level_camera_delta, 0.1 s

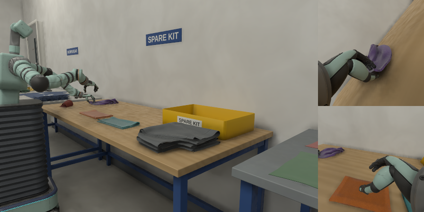R -501 158 1679, -28 76 58, 86 -8 51, 55, tips 12 5 104, 18 73 105, 3 74 105. L -658 330 2264, 47 87 13, -84 49 -22, 14, tips 13 -25 104, 18 -50 106, 4 -53 105. Base. Camera 349, 0 16 99, 100 0 0

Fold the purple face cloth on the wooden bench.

R500500500500500500501t500501500i500499500m500500500 L498501499499500502491t500496500i500506500m500505500 B500500500
